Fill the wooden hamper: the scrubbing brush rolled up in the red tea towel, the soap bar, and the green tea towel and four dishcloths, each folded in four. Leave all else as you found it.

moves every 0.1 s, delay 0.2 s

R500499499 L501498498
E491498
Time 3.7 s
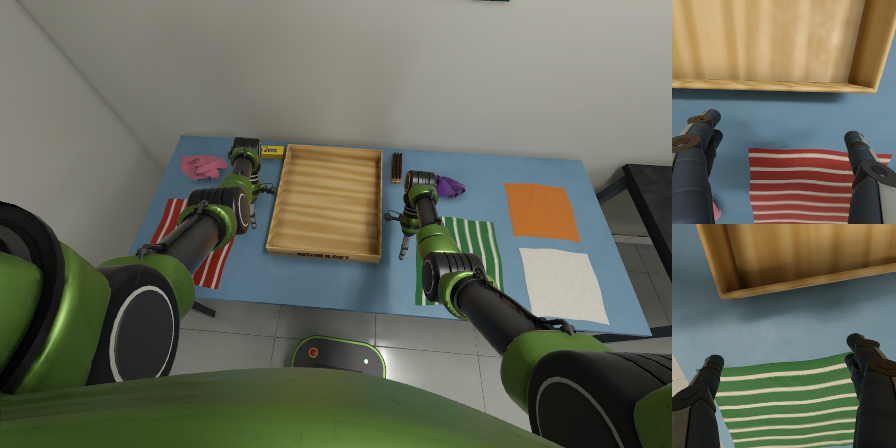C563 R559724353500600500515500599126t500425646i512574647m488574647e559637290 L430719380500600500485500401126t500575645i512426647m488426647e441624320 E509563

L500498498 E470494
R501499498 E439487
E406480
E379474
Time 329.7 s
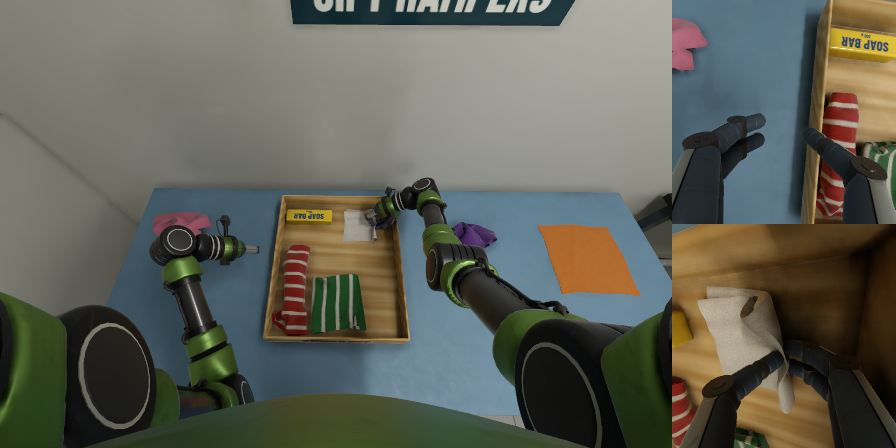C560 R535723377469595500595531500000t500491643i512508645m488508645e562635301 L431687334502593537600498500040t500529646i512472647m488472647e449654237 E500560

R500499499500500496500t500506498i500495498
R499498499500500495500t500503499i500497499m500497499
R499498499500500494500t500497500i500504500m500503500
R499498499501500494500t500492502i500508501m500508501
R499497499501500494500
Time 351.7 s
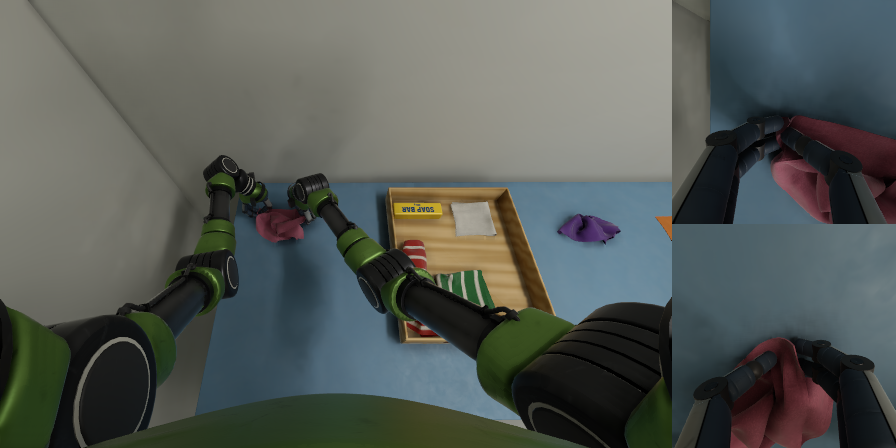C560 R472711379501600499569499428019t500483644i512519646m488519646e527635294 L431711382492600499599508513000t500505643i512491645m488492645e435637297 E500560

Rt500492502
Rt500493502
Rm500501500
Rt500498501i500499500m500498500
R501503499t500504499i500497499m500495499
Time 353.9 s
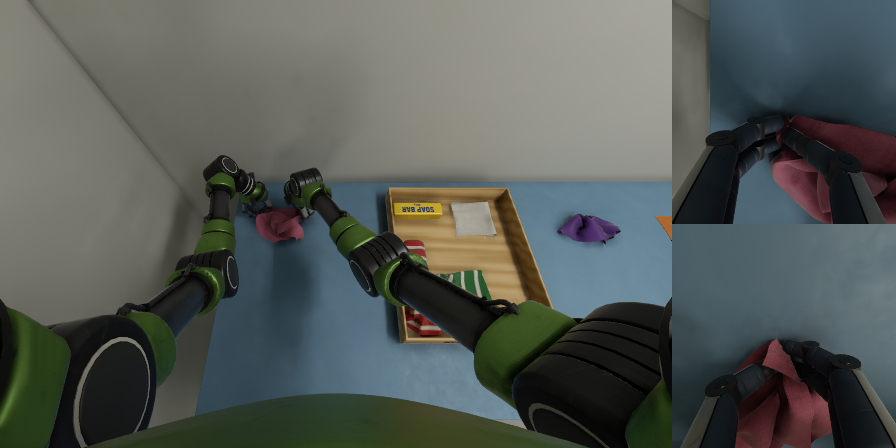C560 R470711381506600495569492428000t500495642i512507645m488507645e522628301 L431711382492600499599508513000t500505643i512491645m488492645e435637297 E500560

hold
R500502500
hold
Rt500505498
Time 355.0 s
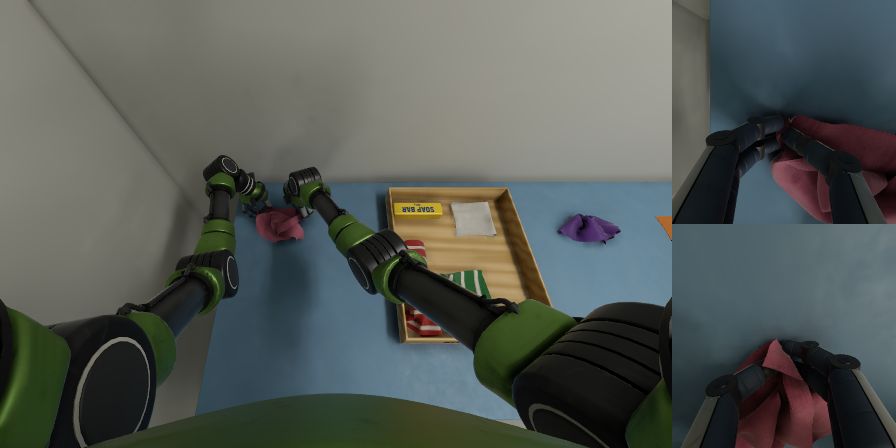C560 R470711381506600494569492428000t500495642i512507645m488507645e521627301 L431711382492600499599508513000t500505643i512491645m488492645e435637297 E500560

R501486498t500506498 L501487498
R502487497500499500500 L501486499
R502487498502494500500i500494498m500494498 L501486499502501499500
R502486498504489501500 L500486498503501498500
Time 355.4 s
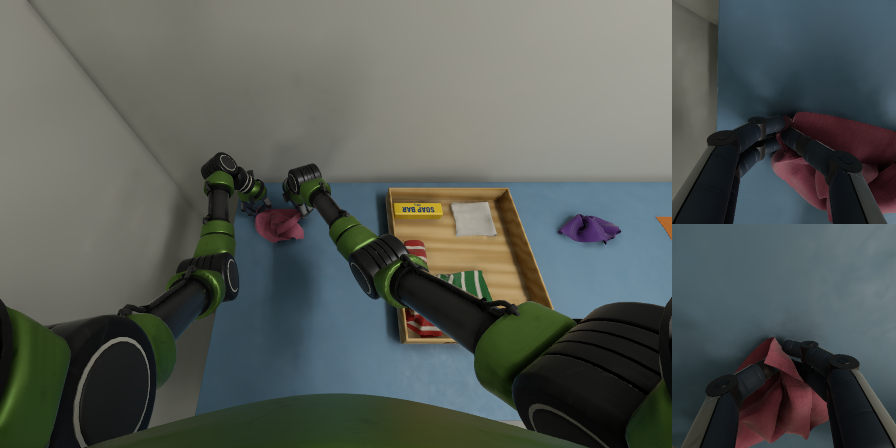C560 R470707381506600495569492428000t500495643i512507645m488506645e523629299 L432707381492600499599508513000t500505643i512492645m488492645e435638295 E500560

R504486496505486501500t500507497 L500486496504502498500
R505485494505484501500i500493497 L500486495504502497500
R507485493505484501500 L499485494505502497500
R507484493506484501500m500493497 L498485493505501497500
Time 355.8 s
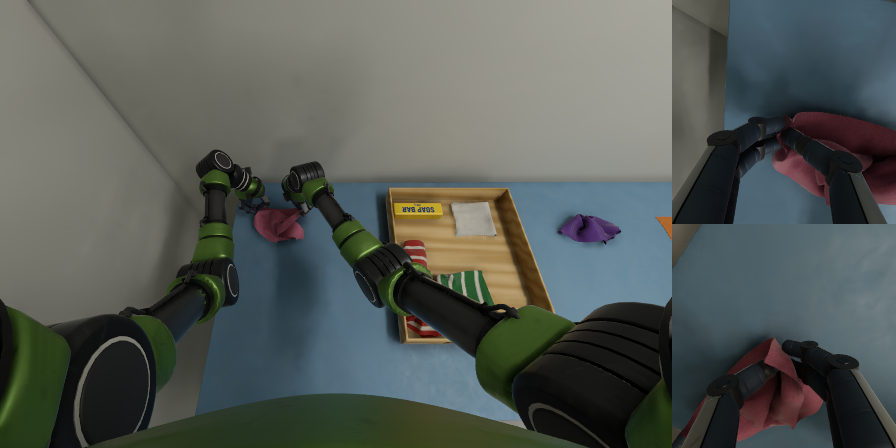C560 R471703380505600500578496438000t500495643i512507645m488506645e525632296 L432702381494600503599506512000t500505643i512492645m488492645e435640293 E500560

R509485492506484501500 L499484492505501497500
R510484491505484501500 L499483492505501498500
R511483490505484501500 L499483491504502498500
R510484491505485501500 L498484491504502498500
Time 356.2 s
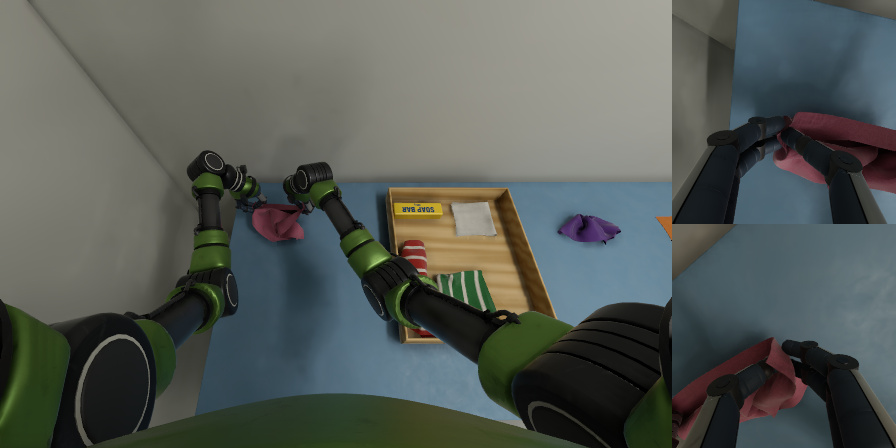C560 R473697378503600508589501455000t500495643i512506645m488506645e529637291 L431697379498600509599501510000t500505643i512492645m488492645e435642288 E500560

R508489493503490501500 L499489493503501498500
hold
R502498498500499500500 L500498499
hold
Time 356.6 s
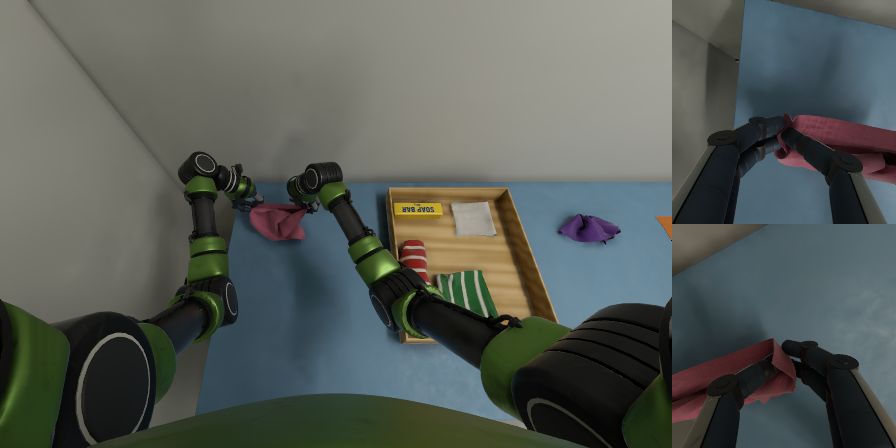C560 R476692376500599514595504471000t500495643i512506645m488506645e533641286 L430692377501599514600498508000t500506643i512493645m488492645e435645284 E500560

hold
hold
hold
hold
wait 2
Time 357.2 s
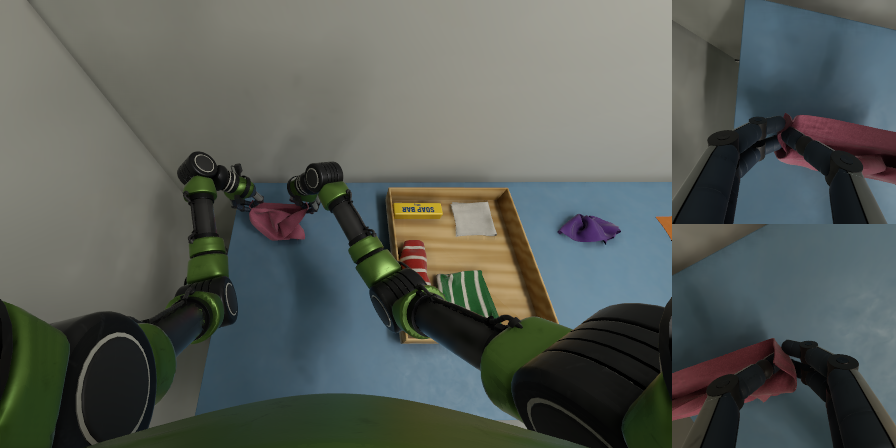C560 R476692375500599514596504471000t500495643i512506645m488506645e534641286 L430692377501599514600498509000t500506643i512493645m488492645e435645284 E500560

Ri500493497
R501499499501499500500 L501499498
R503495495502498500500 L502494494502500500500
R505490490504496499500 L504489489504501501500
R506486486505495498500 L505486485505502501500
R506485484506494498500 L505485484506502501500
R506484484506495498500 L505485483506502500500
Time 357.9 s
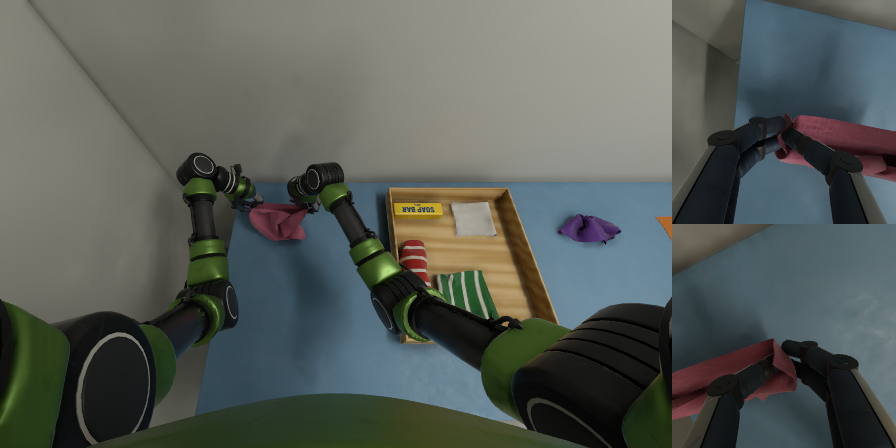C560 R477691374500599516596504473000t500495643i512506645m488506645e535642284 L431691375501599516600498508000t500506643i512493645m488493645e435646281 E500560

R506485484505495498500 L505485484506501500500
R506485485505495498500 L505485484506501500500
R506485486505494498500 L505485485505502500500
R506485485506494498500 L505485484505502500500
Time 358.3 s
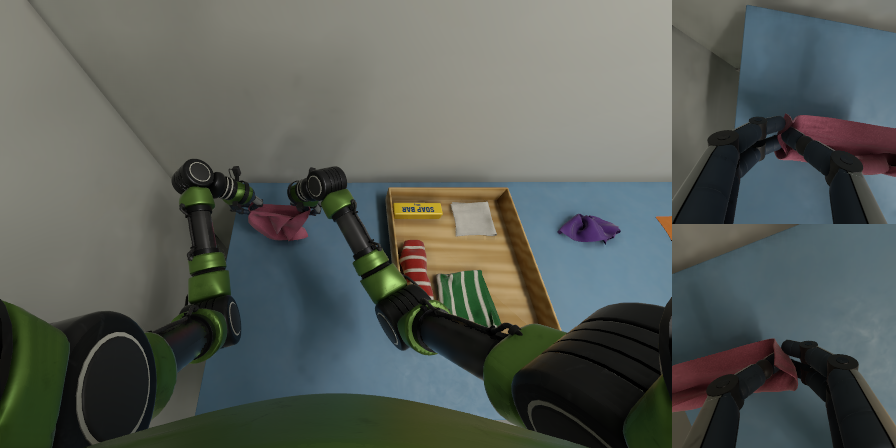C560 R478685369501597524598503480000t500495643i512506645m488506645e537646278 L432685370501597524600498506000t500506643i512493645m488493645e437649274 E500560

R506485485506494498500 L505484484506502501500
R506485485506494498500 L505485484506501501500
R506485485505495498500 L505485484506501500500
R506485485505495498500 L505485484505502500500
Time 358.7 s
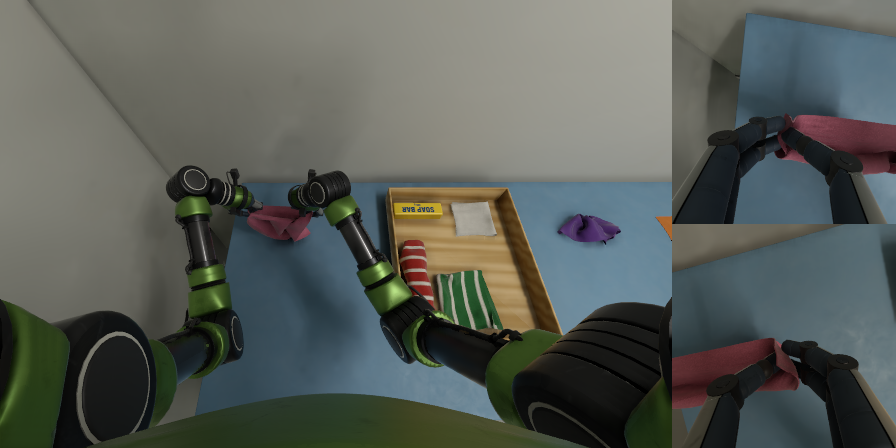C560 R480680364502595531599502488000t500495643i512506645m488506645e539648273 L434680365501595531600498503000t500506643i512493645m488493645e439651267 E500560

R506485485506495498500 L505485484506502500500
R506485485506494498500 L505485484506502501500
R506486485505495498500 L505486485506502501500
R505490490504496498500 L504490489
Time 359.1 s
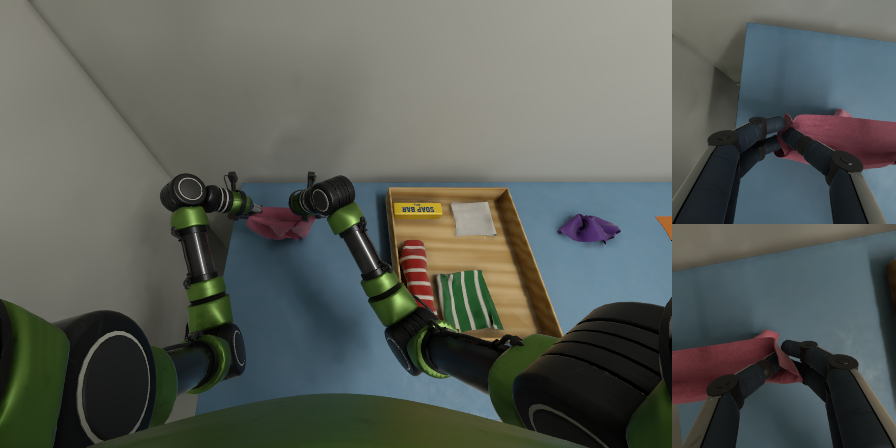C560 R482674359501593537600501494000t500494643i512506645m488505645e542650268 L436674359501593537600498501000t500506643i512493645m488493645e441653260 E500560

R503495494502498499500
L501498498
hold
hold
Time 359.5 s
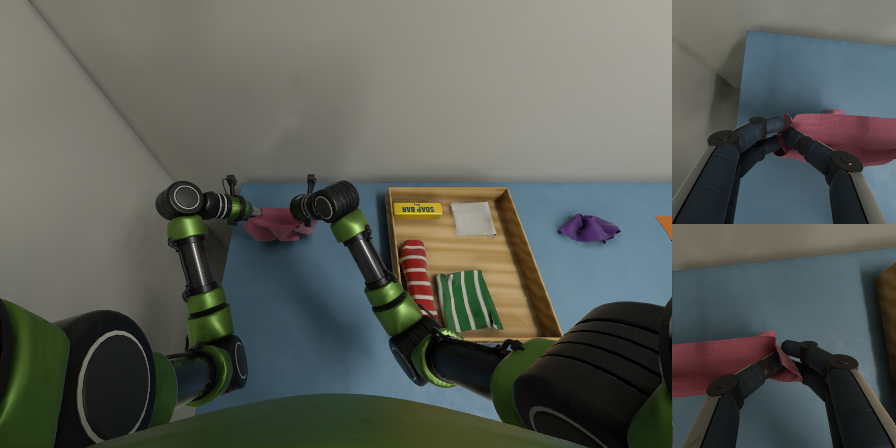C560 R483671356501590543600499500000t500494643i512506645m488505645e543651264 L437671356501591542600499499000t500506643i512493645m488493645e442653256 E500560

hold
R501497499 L500498499
R501493499e500493501 L500493499e500493500
R501486499e500485501 L500486499e500486500
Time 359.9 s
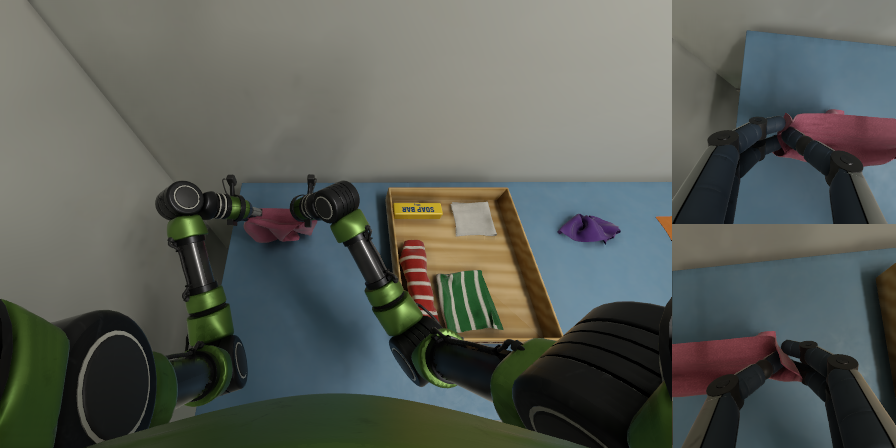C560 R483671356501591542600499500000t500494643i512506645m488505645e544651264 L437671356502591542600499499000t500506643i512493645m488493645e442653256 E500560

R501478499e500478501 L501478499e500478500
R501472499e499475502 L501472499e500476501
R501469499e499474503 L501468499e499475503
R501471499e499475502 L500471499e499475502
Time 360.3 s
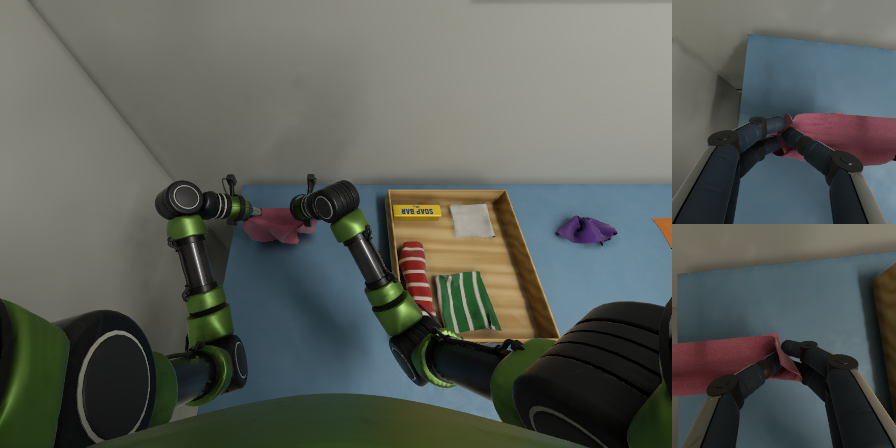C560 R483670356501591542600499500000t500494643i512506645m488505645e544651264 L437671356501591542600499499000t500506643i512493645m488493645e442653256 E500560

R501473499e499475502 L500473499e500475501
R501475499e500475501 L500475499e500475500
R501474499e500475501 L501474499e500475500
R501475499e500475501 L501474499e500475500
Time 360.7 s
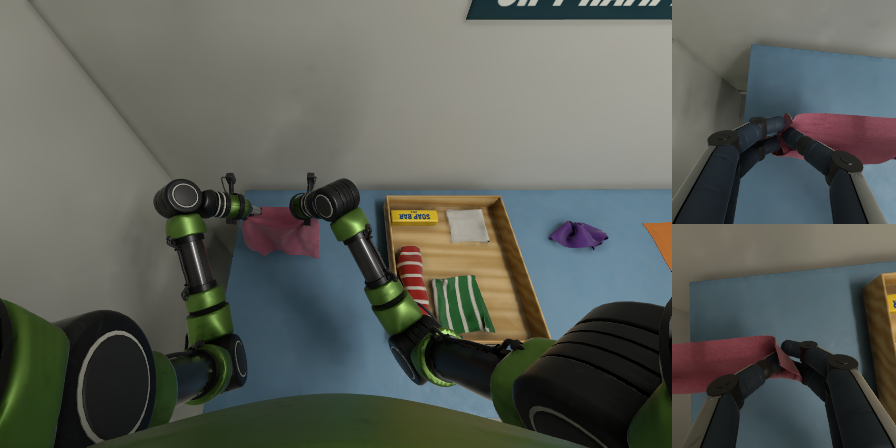C560 R483669356501591542600499500000t500494643i512506645m488505645e543651265 L437669356501591542600499499000t500506643i512493645m488493645e442653256 E500560

R501475499e500475500 L501475499e500475500
R501475499e500475500 L500475499e500475500
R501477499e500475500 L500477499e500475499
R501482498e501477498 L500482498e501477498
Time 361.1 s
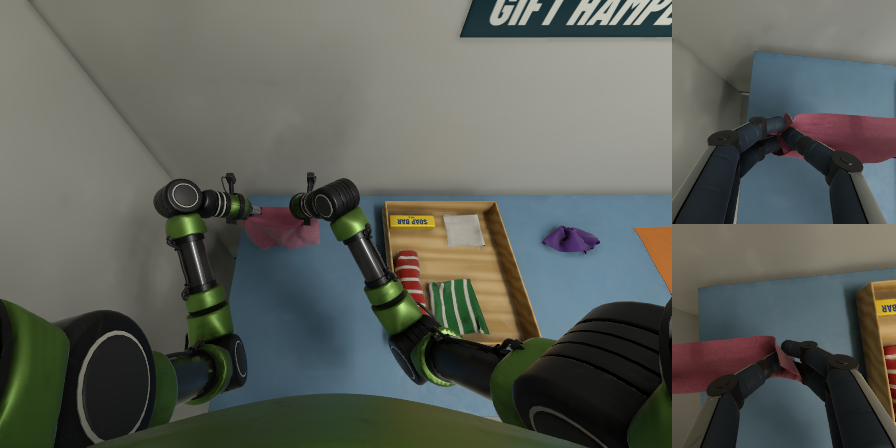C560 R483669356501591542600499500000t500494643i512506645m488505645e543651265 L437669356501591542600499499000t500506643i512493645m488493645e442653256 E500560

Re501485499 Le501485498
hold
hold
hold
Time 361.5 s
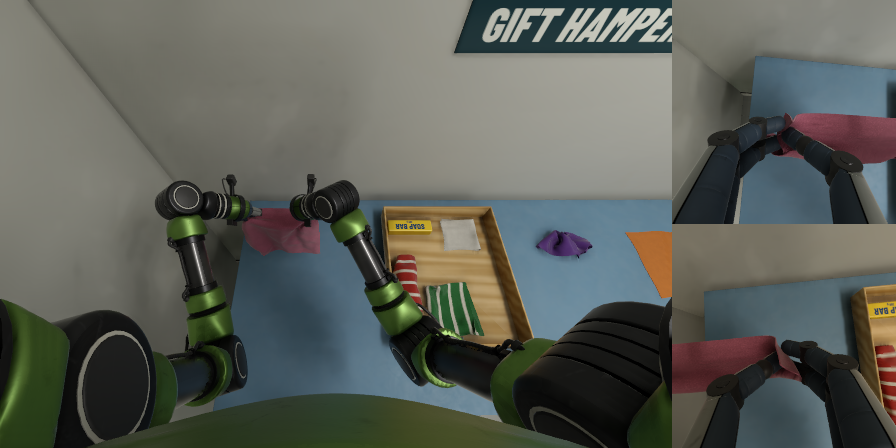C560 R483671356501591542600499500000t500494643i512506645m488505644e544651264 L437671355502591542600499499000t500506643i512493645m488493645e442653256 E500560

R501498500
hold
L501498499
hold
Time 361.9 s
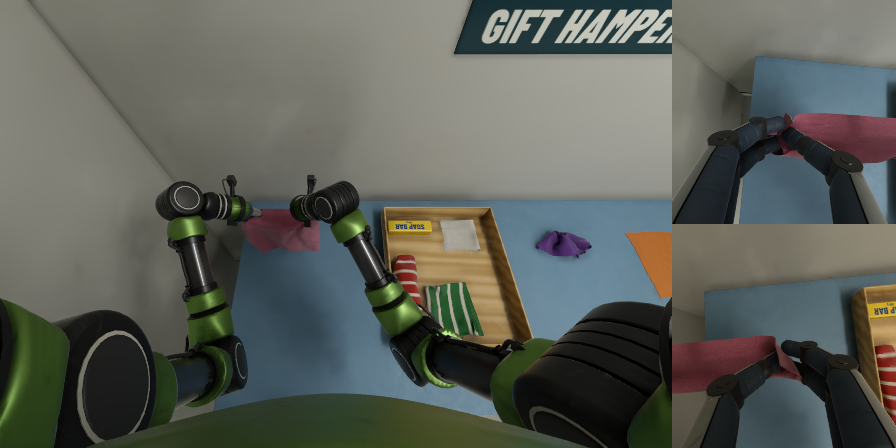C560 R483671356501591542600499500000t500494643i512506645m488505644e544651264 L437671355501591542600499499000t500506643i512493645m488493645e442653255 E500560

hold
hold
hold
hold
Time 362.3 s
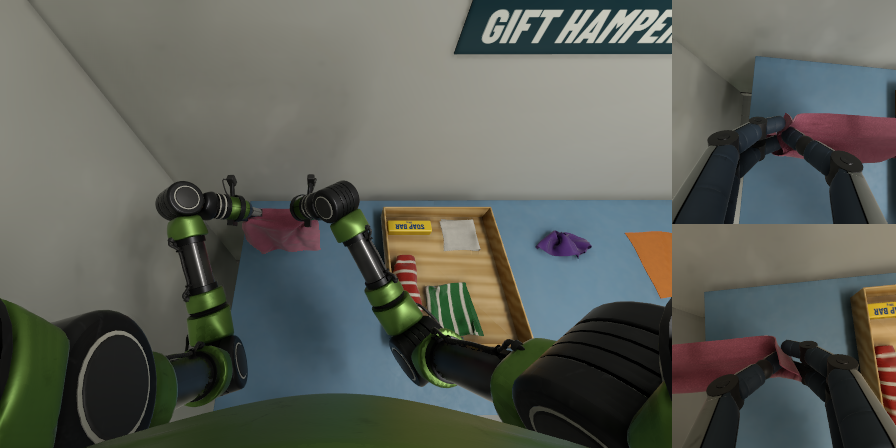C560 R483671356501591542600499500000t500494643i512506645m488505644e544651264 L437671356501591542600499499000t500506643i512493645m488493645e442653256 E500560

hold
hold
hold
hold
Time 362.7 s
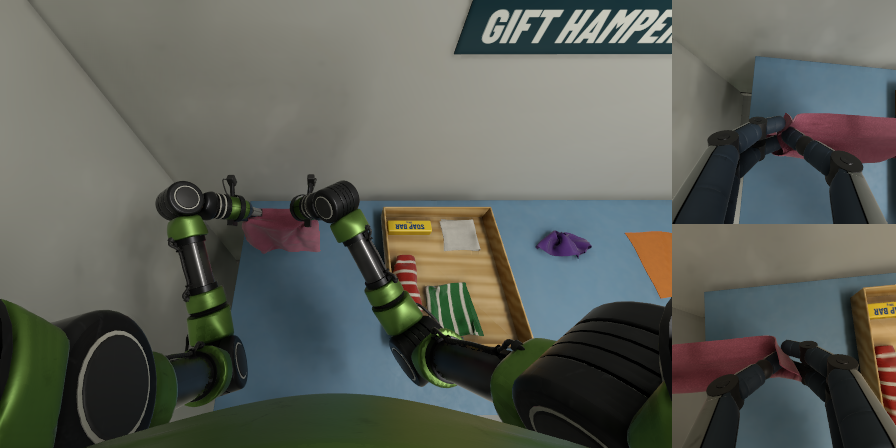C560 R483671356501591542600499500000t500494643i512506645m488505644e544651264 L437671356501591542600499499000t500506643i512493645m488493645e442653256 E500560

hold
hold
hold
hold
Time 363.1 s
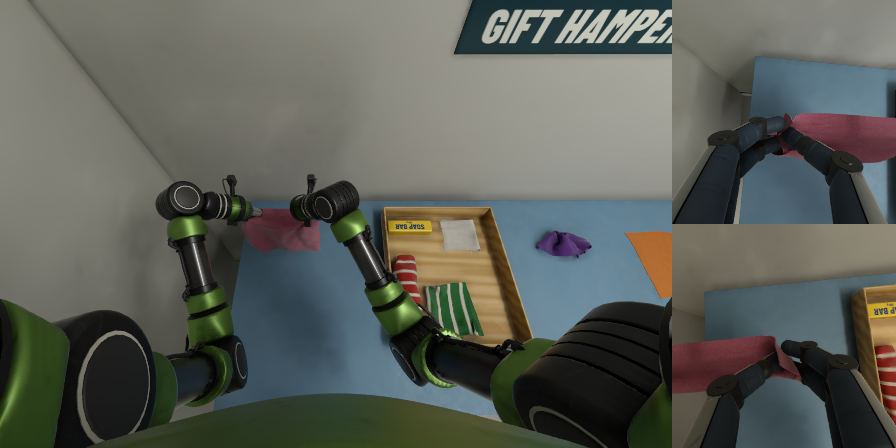C560 R483671356501591542600499500000t500494643i512506645m488505644e544651264 L437671356501591542600499499000t500506643i512493645m488493645e442653256 E500560

hold
hold
hold
hold
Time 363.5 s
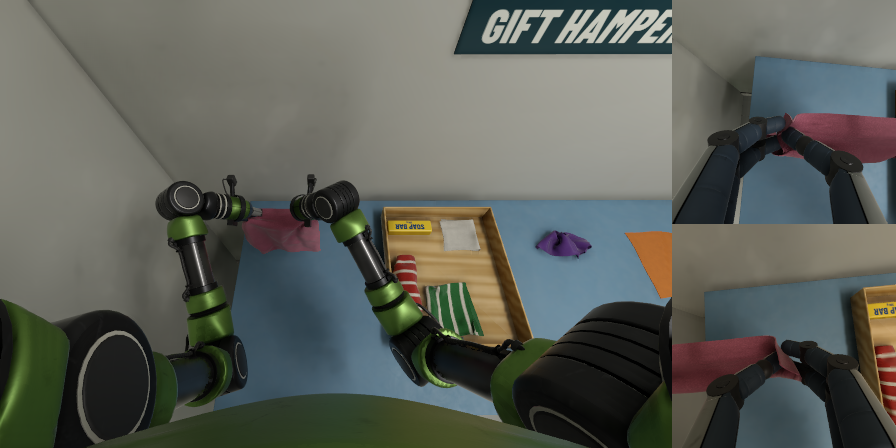C560 R483671356501591542600499500000t500494643i512506645m488505644e544651264 L437671356501591542600499499000t500506643i512493645m488493645e442653256 E500560

hold
hold
hold
hold
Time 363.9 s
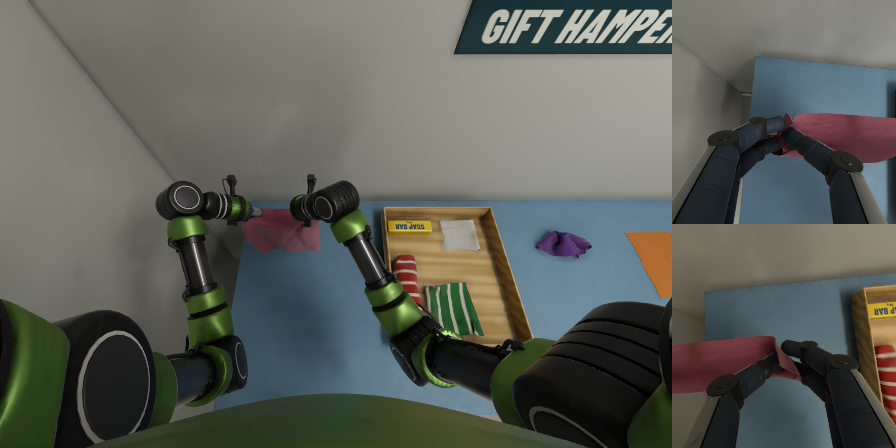C560 R483671356501591542600499500000t500494643i512506645m488505644e544651264 L437671356501591542600499499000t500506643i512493645m488493645e442653256 E500560

hold
R510501485 L509500485500499501500
R518502471499500500500 L517502471500499502500
R524503461 L524503461500498503500
R524503459499500500500 L525503459499498503500
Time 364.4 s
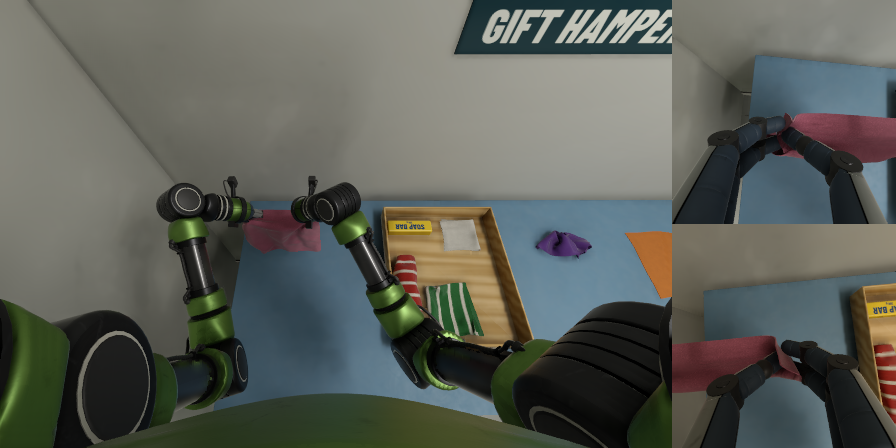C560 R485671353501591542600499500000t500494643i512506645m488505644e545652262 L439671353501591542600499500000t500506643i512493645m488493645e443653254 E500560

R523504460 L524503460499498503500
R521505463 L521504463499498503500
R519505466499500499500 L519504465499499504500
R517504467498500499500 L517504467499499504500
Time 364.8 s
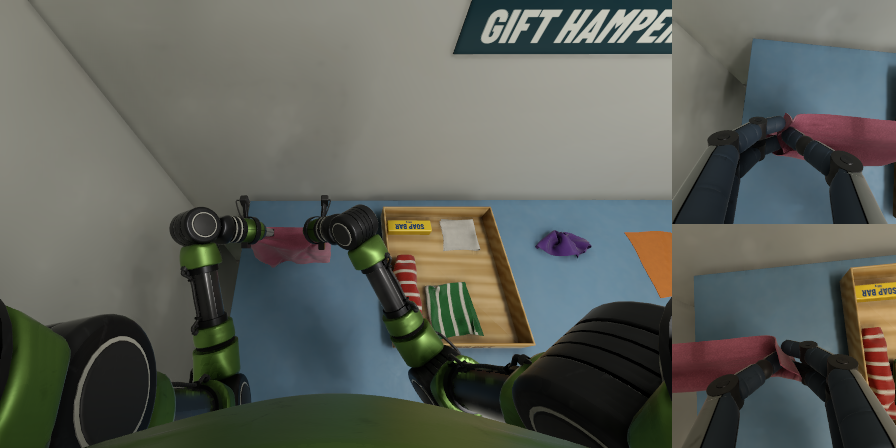C560 R493672340501591542600499500000t500494643i512506645m488505644e552654251 L447672339496591541600503502000t500506643i512493645m488493645e446654240 E500560

R515504468 L515504468499498503500
R513504468 L512503468499498503500
R510504470499500500500 L509503470500498503500
R507503472 L507503471500499503500
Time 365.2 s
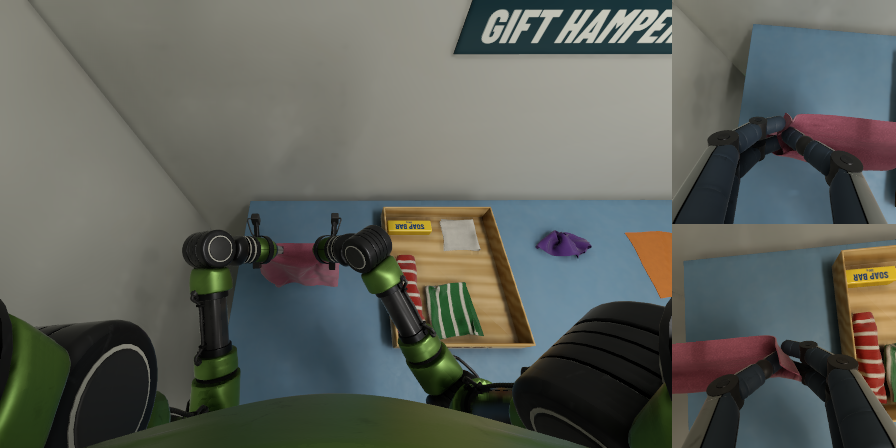C560 R499674328501592540600498500000t500494643i512506645m488505644e559654239 L453674327491591540600508505000t500506643i512493645m488493645e447652225 E500560

R504503473499500500500 L504504473499499503500
R502504474 L502504474
R501504475498500500500 L500504475499499502500
R501504475 L500504475499499501500
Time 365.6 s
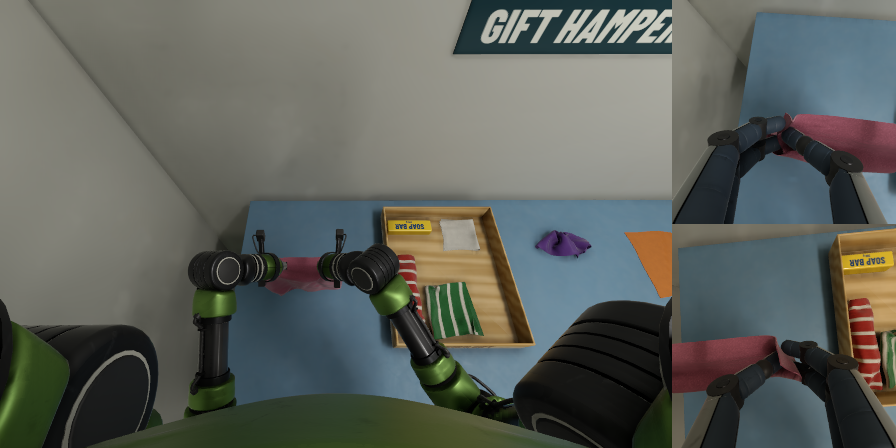C560 R501675318501592539600499500000t500494643i512506645m488505644e566652232 L455675317487591539599512506000t500506643i512493645m488493645e445649214 E500560

R501504475 L500503475499499501500
R501504475499500500500 L500503475499500502500
R500503477t500508496 L500503476499500502500
R500503478499500500500 L500503478499499502500
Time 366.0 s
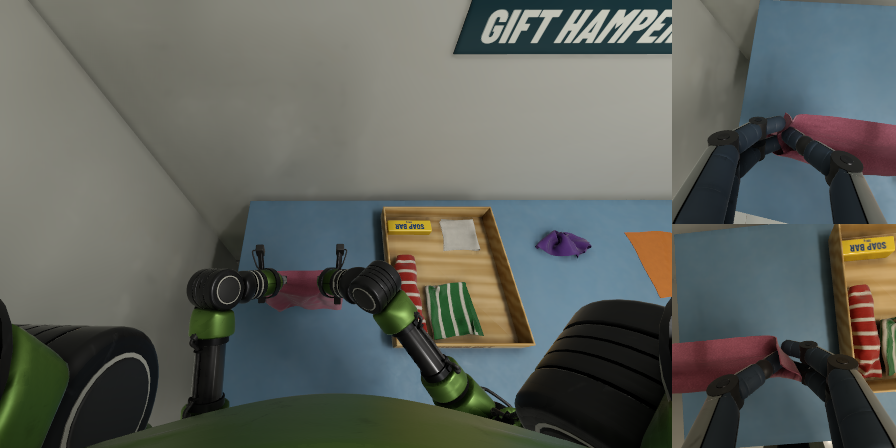C560 R501677309501593538600499500000t500494643i512506645m488505644e572651226 L455677308485591538599513507000t500506643i512493645m488493645e445644203 E500560

R500504479498500500500 L500504480498499501500
R500504481 L500504482498499502500
R500504484498500500500 L500504483
R500504486 L500504486
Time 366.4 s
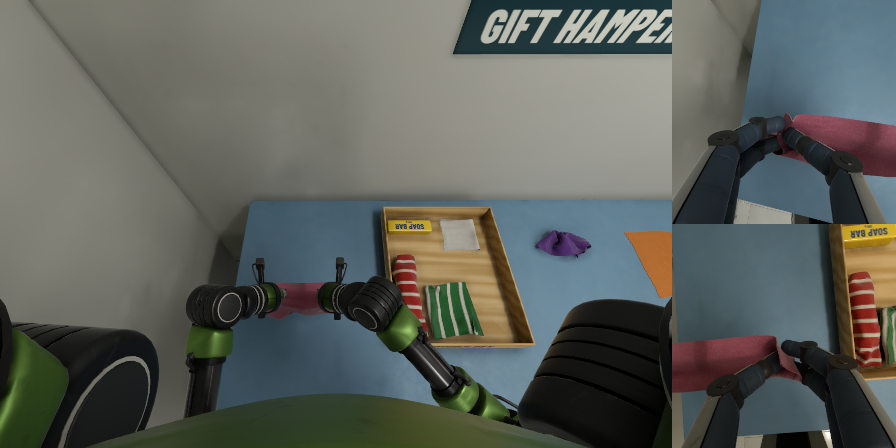C560 R501678301501593536600499500000t500494643i512506645m488505644e578649224 L455678301483592536599515507000t500506643i512493645m488493645e442640195 E500560

R501504489 L500505488499500501500
R501505491499500500500 L500505491499500502500
R500506493 L500506493
R500506495 L500506495
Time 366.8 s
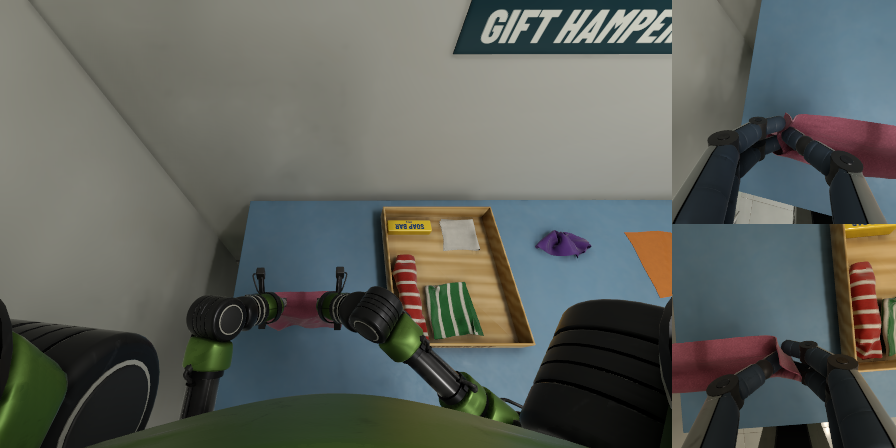C560 R501680296501594535600499500000t500494643i512506645m488505644e582647223 L455680296482592535598517508000t500506643i512493645m488493645e440636190 E500560

R500506497 L499507497
R501507498 L499507498
R501509500 L499509500500500499500
R501511502 L500510502
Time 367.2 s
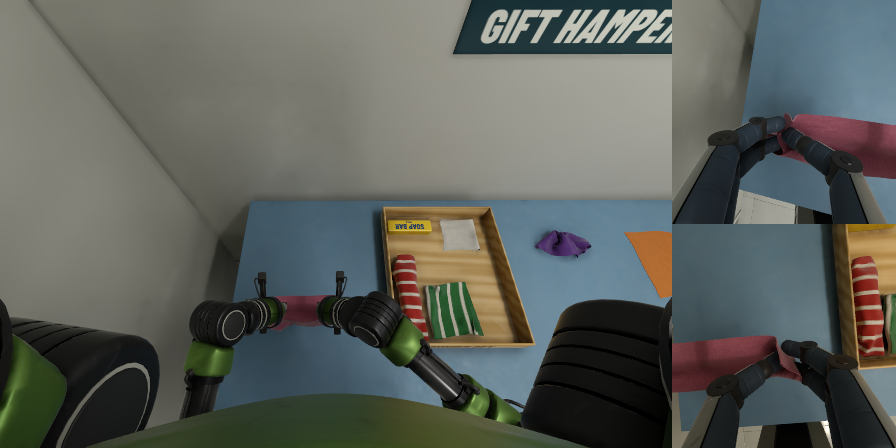C560 R501682294501594534600499500000t500494643i512506645m488505644e584647223 L455682294481592534598518507000t500506643i512493645m488493645e437635188 E500560

R500513505 L500513505500500498500
R500514508 L500514508
R500516510 L499515510500501498500
R500516511 L499516511
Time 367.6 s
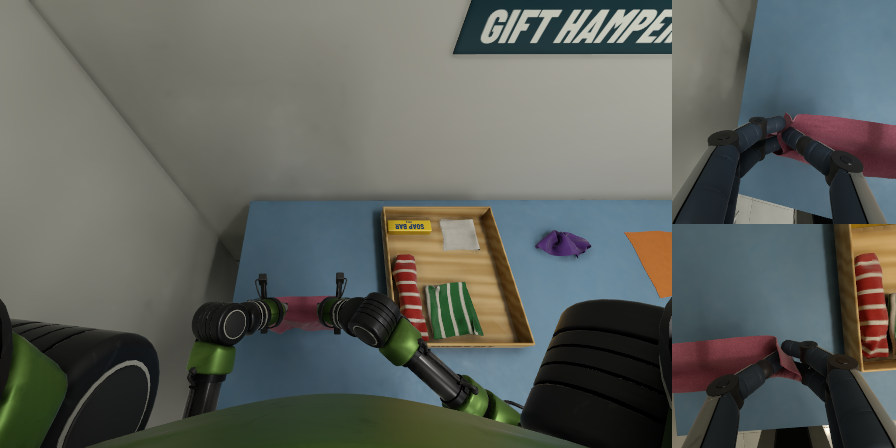C560 R501686295501594534600499500000t500494643i512506645m488505644e584647222 L455686295482592535598516507000t500506643i512493645m488493645e439635188 E500560

R500517511 L500516511500501498500
R500516512 L500516512500501498500
R500516514 L500516514500501497500
R501517516 L499517516
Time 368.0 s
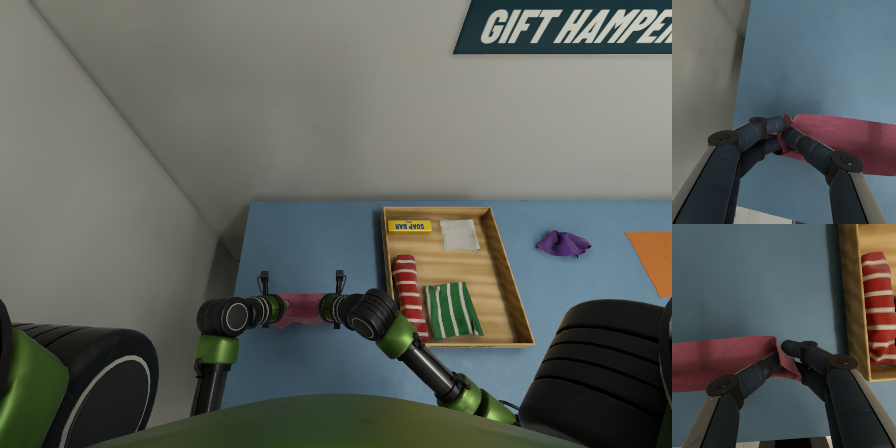C560 R501692299501594534600499500000t500494643i512506645m488505644e582647222 L455692299484593535599514506000t500506643i512493645m488493645e443637192 E500560

R501518517 L499518517500501497500
R500518518 L499519518499501497500
R500519519499500500500 L499519518499501497500
R500520519 L499519519499501497500
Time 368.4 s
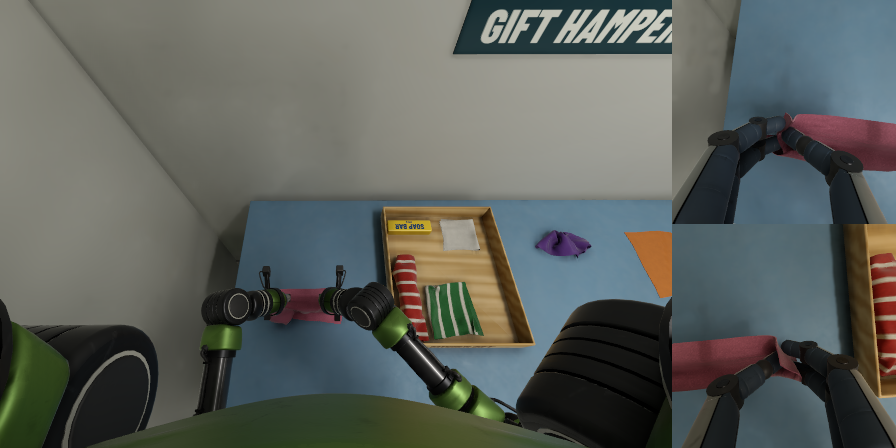C560 R501699305501594534600499500000t500494643i512506645m488505644e577649223 L455698305488593535599511505000t500506643i512493645m488493645e446641197 E500560

R500520520498500500500 L499520520498501497500
R500521521 L499521521498501497500
R500521522498500500500 L499522522498501497500
R500521521 L500521521498501497500
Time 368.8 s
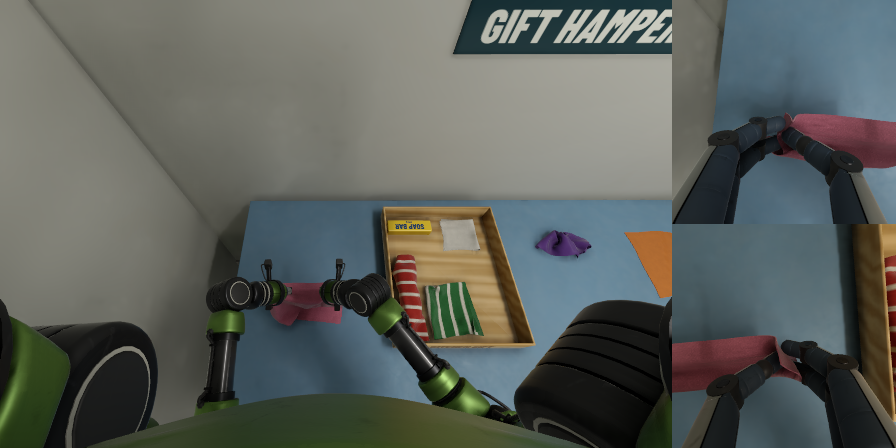C560 R501706312501595532600499500000t500494643i512506645m488505644e572650225 L455706312492594533600507504000t500506643i512493645m488493645e448645206 E500560

R501514514 L500514515
hold
R501501501 L500501500500500499500
hold
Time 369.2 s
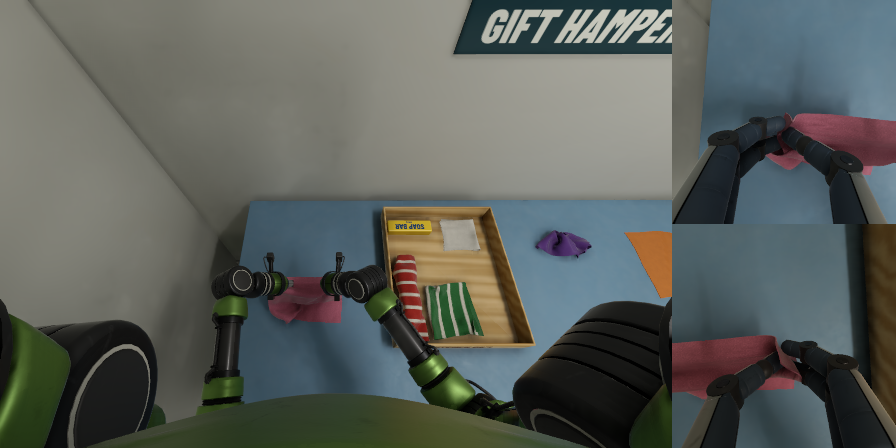C560 R501713318501595531600499500000t500494643i512506645m488505644e566652229 L455713318495595531600504502000t500506643i512493645m488493645e448649214 E500560

hold
hold
hold
hold
